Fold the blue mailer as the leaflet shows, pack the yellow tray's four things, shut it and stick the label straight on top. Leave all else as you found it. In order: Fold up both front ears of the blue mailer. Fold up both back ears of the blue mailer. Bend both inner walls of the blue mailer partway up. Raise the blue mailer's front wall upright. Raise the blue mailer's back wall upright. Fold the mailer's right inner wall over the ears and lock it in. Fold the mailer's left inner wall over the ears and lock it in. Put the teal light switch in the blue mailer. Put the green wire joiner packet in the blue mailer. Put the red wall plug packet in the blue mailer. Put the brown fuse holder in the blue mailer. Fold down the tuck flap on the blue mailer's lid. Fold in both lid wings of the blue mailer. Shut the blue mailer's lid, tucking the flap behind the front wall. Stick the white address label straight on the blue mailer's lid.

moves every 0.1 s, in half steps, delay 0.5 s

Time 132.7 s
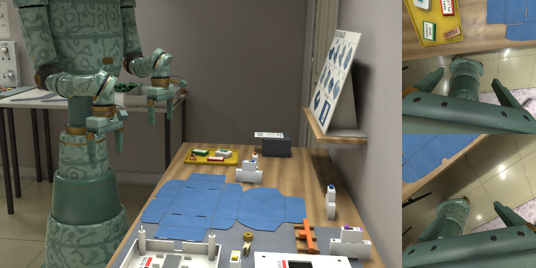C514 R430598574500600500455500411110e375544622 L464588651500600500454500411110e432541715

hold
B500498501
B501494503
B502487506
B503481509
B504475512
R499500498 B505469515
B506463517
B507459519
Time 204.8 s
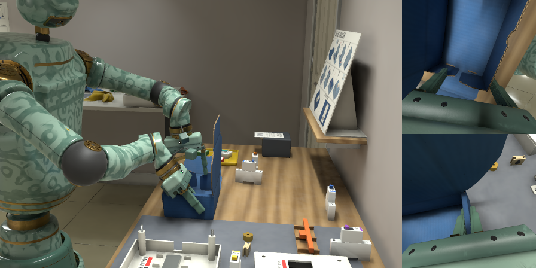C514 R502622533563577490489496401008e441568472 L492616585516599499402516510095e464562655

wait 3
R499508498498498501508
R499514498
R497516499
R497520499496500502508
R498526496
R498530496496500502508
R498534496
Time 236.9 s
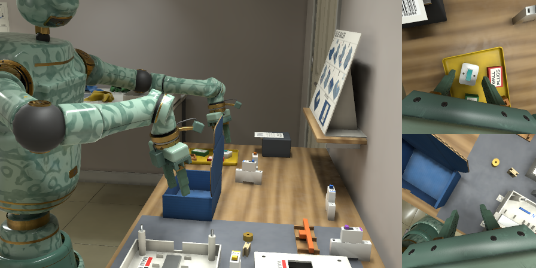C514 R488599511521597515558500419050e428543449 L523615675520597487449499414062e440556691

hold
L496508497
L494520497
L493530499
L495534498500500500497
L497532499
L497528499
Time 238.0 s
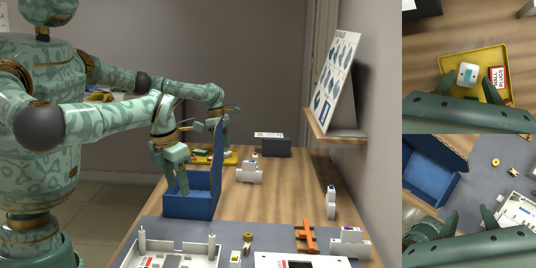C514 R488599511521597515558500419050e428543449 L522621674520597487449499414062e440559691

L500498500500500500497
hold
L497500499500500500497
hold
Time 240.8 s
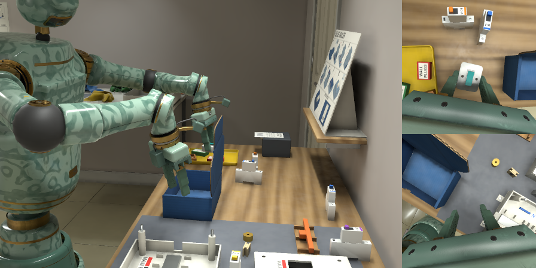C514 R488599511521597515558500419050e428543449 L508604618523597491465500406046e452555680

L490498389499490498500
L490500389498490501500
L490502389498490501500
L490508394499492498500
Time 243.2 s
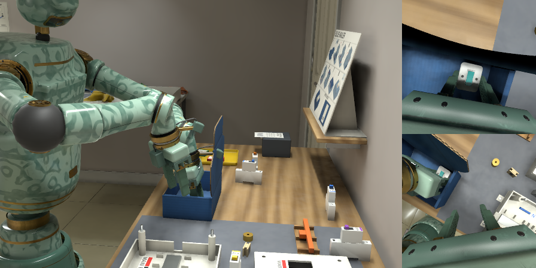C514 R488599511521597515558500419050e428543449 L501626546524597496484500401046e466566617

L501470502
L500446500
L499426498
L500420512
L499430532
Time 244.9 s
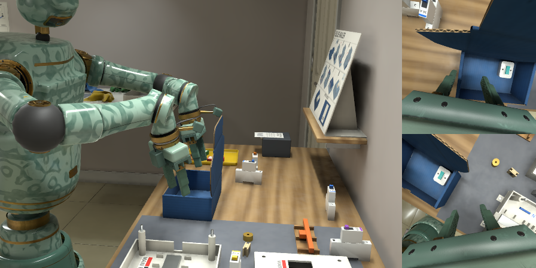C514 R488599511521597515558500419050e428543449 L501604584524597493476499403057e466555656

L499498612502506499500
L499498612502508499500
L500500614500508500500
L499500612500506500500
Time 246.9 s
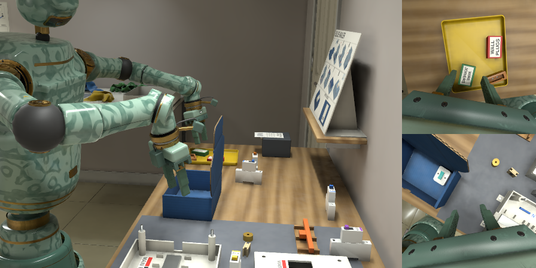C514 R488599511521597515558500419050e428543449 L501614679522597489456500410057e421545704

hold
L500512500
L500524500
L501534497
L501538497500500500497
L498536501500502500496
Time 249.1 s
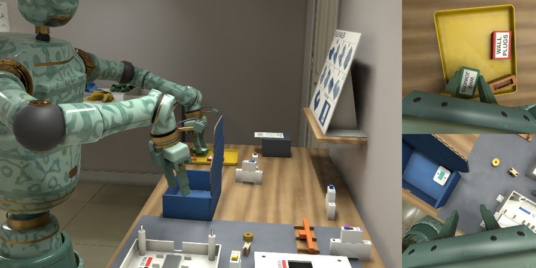C514 R488599511521597515558500419050e428543449 L502622678522597488456499410040e422549703

L504496391500492500500
L503500389500492500500
L502500387498492501500
L502498387498490501500
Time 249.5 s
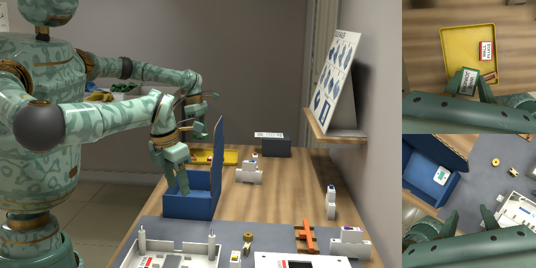C514 R488599511521597515558500419050e428543449 L502606673522597489457500410039e422545704

L502500387500490500500e567516447
L505498388499492498500
L502498387500492500500
L501498388500492500500
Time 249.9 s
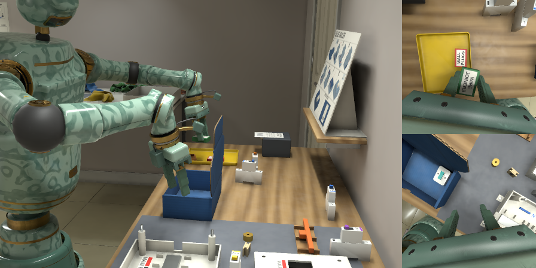C514 R488599511521597515558500419050e428543449 L503604650523597491463500407039e432550698

L503498389497492499500
L503498389498490501500
L502498387500490500500
L502498387499492498500
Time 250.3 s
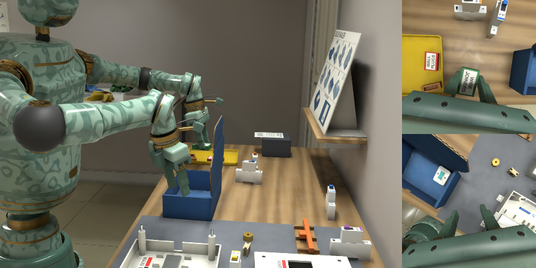C514 R488599511521597515558500419050e428543449 L504604625523597492469500405039e447554686

L501500390499492498500
L501502390500492500500
L503516396500492500500
L502546417
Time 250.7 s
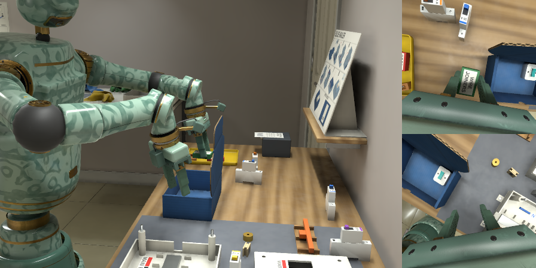C514 R488599511521597515558500419050e428543449 L505604601523597494476500403039e460556669

L499570444497500499500
L497580474
L498574496
L499554503
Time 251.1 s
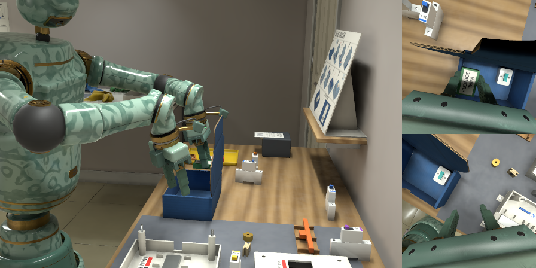C514 R488599511521597515558500419050e428543449 L506605576524597496483500401039e469556646

L499532503
L499512503
hold
hold
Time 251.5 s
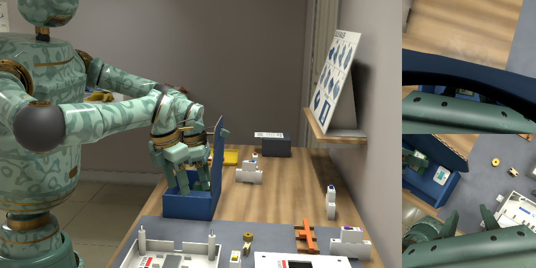C514 R488599511521597515558500419050e428543449 L506618562524597497485500401039e468563632

L498500501
hold
hold
L498502501
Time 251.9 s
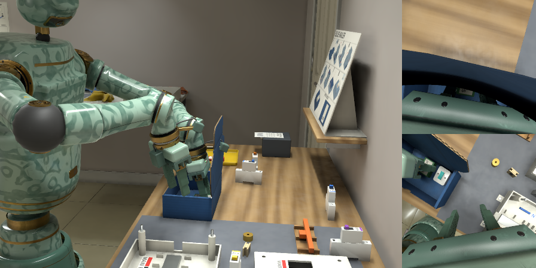C514 R488599511521597515558500419050e428543449 L506626562524597496484500401039e467567632

hold
L496502502
hold
hold
L500498500
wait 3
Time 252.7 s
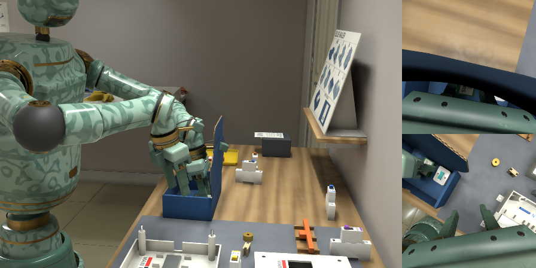C514 R488599511521597515558500419050e428543449 L506626563524597496484500401039e467567632

L498498501500500500511
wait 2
L500488500
L504468498
L506442499
L504420500500500500527
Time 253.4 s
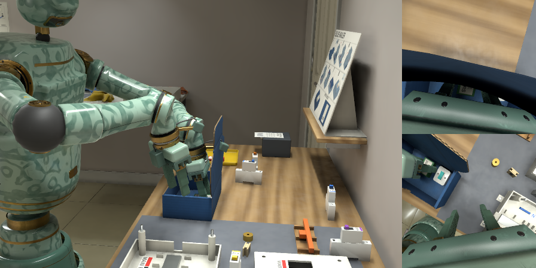C514 R488599511521597515558500419050e428543449 L506626563524597496484500401050e467567632

L500420512500506500500
L493436529500514500500
L488460550500524500500
L483482564500532500500
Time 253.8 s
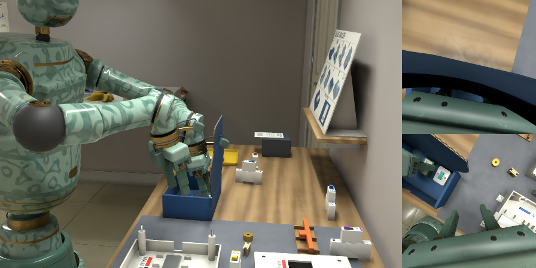C514 R488599511521597515558500419050e428543449 L506621563524597496484500401050e467566632

L480496572501536502500
L479498575501538502500
L480498577500538500500
L482500576500536500500
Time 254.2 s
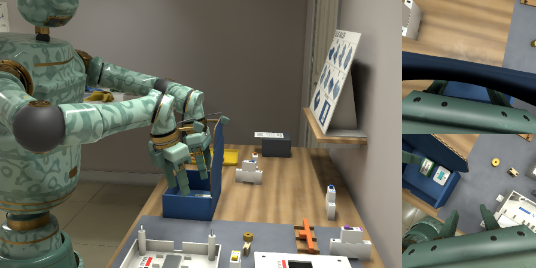C514 R488599511521597515558500419050e428543449 L506606567524597494477499403077e470557637

L487500576500536500500
L491498575501536502500
L497498574501536502500
L503500573500536500500
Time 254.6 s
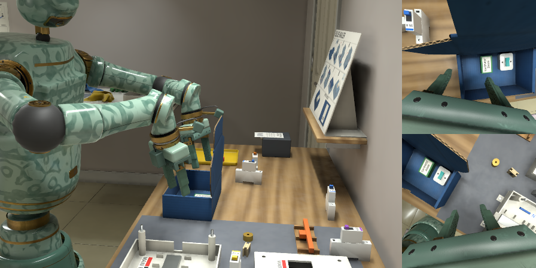C514 R488599511521597515558500419050e428543449 L502604582521597487451499413077e466558655

L511500574500536500500
L518500575500538500500
L520500574500538500500
L521502575500536500500
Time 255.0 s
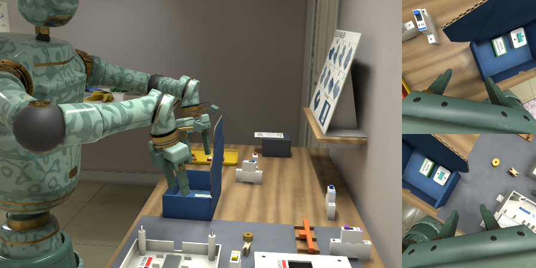C514 R488599511521597515558500419050e428543449 L499604599517597482429499430077e458558671

L522502574500536500500
L521500573500538500500
L522500574500538500500
L522500574502536499500
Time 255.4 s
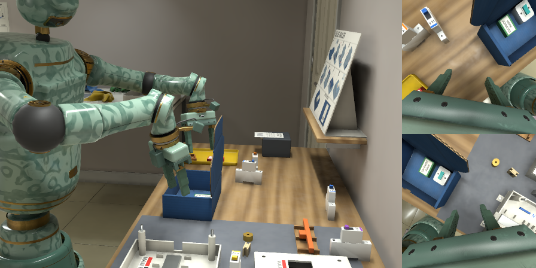C514 R488599511521597515558500419050e428543449 L502604616511597477412499453077e450557682

L521500575502536499500
L521500575500538500500
L520508571500536500500
L518518563501532497500
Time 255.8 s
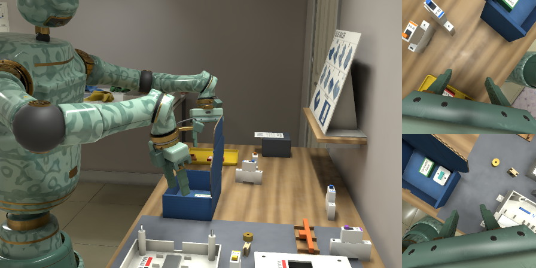C514 R488599511521597515558500419050e428543449 L507604632503597474402498479077e446556687

L511536544501522497500
L504554520502510499500
L501548506
L500522500
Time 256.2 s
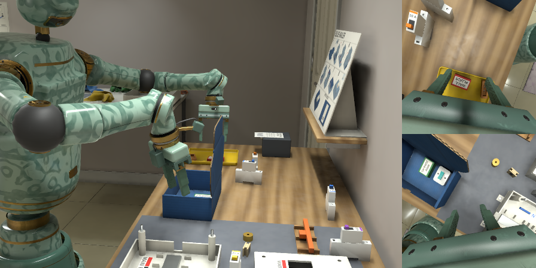C514 R488599511521597515558500419050e428543448 L512605649496596474400498508077e446556687

hold
L497498499
hold
hold
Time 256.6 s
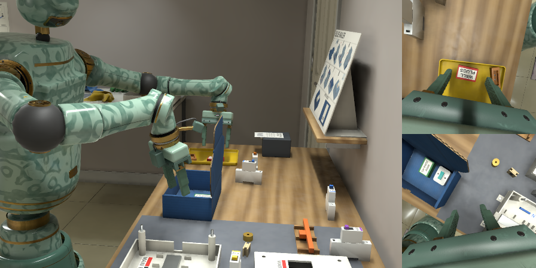C514 R488599511521597515558500419050e428543449 L514614657493596475402498521077e447559685

L498514501
L497538504500500500497
L499548503
L498544501
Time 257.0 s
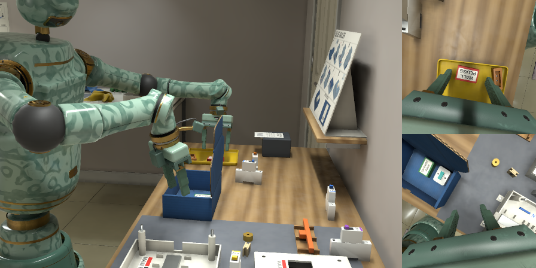C514 R488599511521597515558500419050e428543449 L514615657493597475402498521077e447560684

L497528499500500500497
L498512501
L500500500500500500497
L500498500
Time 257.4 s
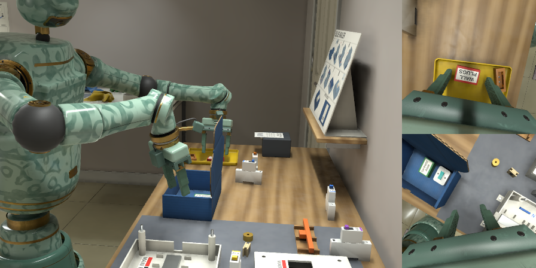C514 R488599511521597515558500419050e428543449 L514621657493597475402498521074e446562684

L500498500499500498497
hold
L498498501500500500497
hold
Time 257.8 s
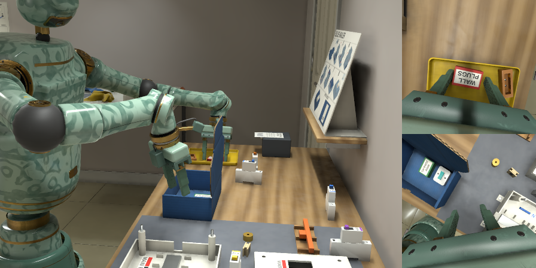C514 R488599511521597515558500419050e428543449 L513626657493597475402498521068e447565682

L499498498500500500497
hold
L500498500500500500497
hold
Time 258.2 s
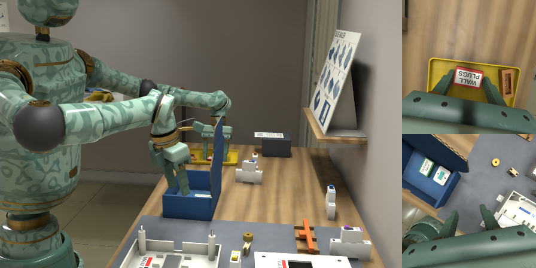C514 R488599511521597515558500419050e428543449 L514626657493596475402499521062e446565682

hold
hold
hold
hold
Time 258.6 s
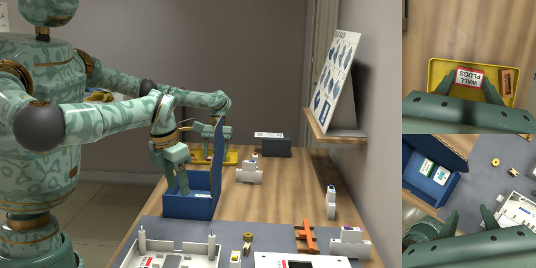C514 R488599511521597515558500419050e428543449 L514626657493596475402498521059e446565682

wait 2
L500470500
L500440500
L500420496
L496414484
L489430456
L484454424
L480478404500498500500
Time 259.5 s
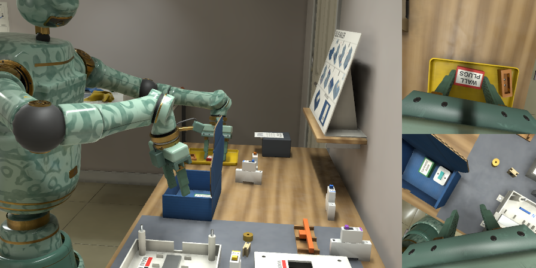C514 R488599511521597515558500419050e428543449 L514624657493596475402498521059e447564683

L476490393
L474498389498498501500
L476498390498498501500
L476498390500498500500
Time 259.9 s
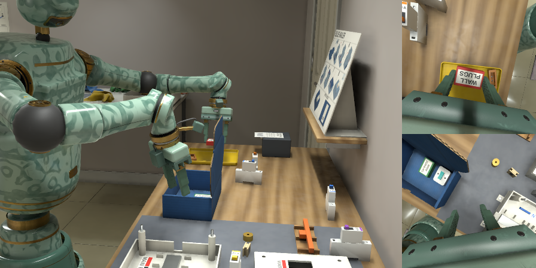C514 R488599511521597515558500419050e428543449 L513607652493597475402499521059e447557685

L475498388500498500500
L476498390498498501500
L476500390498498501500
L476500390
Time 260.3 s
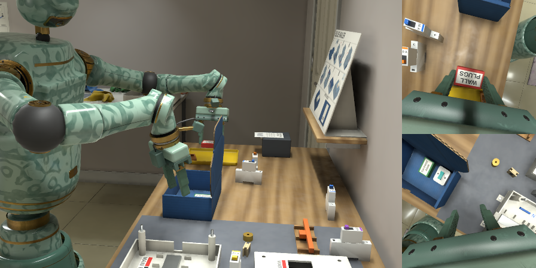C514 R488599511521597515558500419050e428543449 L508604630494597475402499519059e450558681

L475506391500498500500
L478532405
L482560421
L488580457
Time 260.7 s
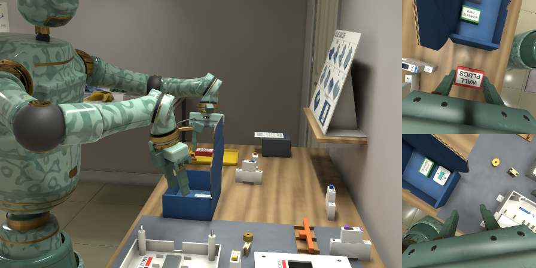C514 R488599511521597515558500419050e428543449 L503604605494597475402498518059e458560671

L493584488
L499564503
L499540503
L498518501
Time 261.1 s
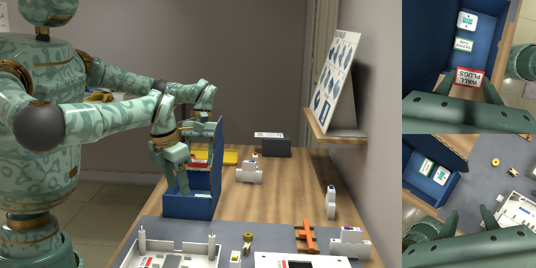C514 R488599511521597515558500419050e428543449 L498607582494597476401498516059e464562656

hold
hold
hold
hold
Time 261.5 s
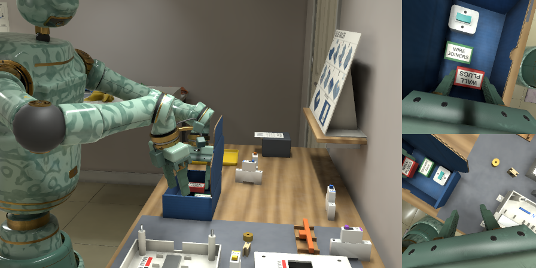C514 R488599511521597515558500419050e428543449 L497623576494597475401498516059e462572651

L500498500500500500511
hold
L498496501
L498482501
L501460502
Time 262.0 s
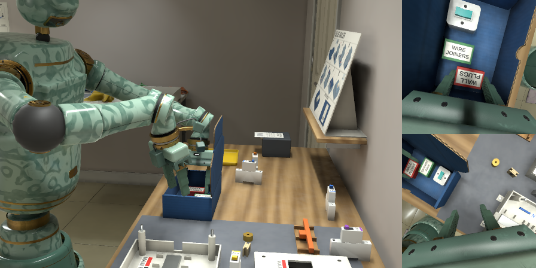C514 R488599511521597515558500419050e428543449 L497626576494597475401498516059e461573651

L500436500
L499420503500500500497
L500424521500498500500
L498440547500496500497
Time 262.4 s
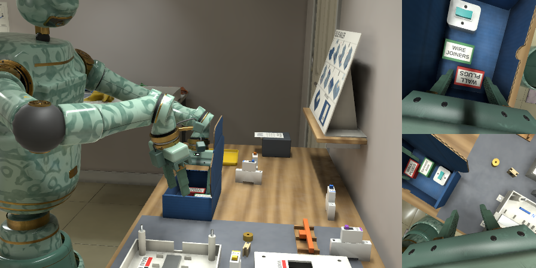C514 R488599511521597515558500419050e428543449 L497626576494597475401498516070e461573651

L496466577498492501500e479484566
L494486601498488501497e463496582
L493498613501488502500
L493500613501488502497
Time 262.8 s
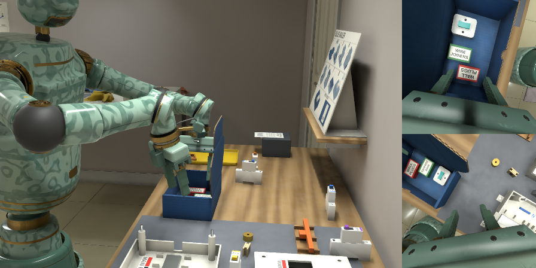C514 R488599511521597515558500419050e428543449 L497613577495597475401499516067e464566653

L493500613500488500500
L493498613500488500497
L493498613501488502500
L493500613503488501497
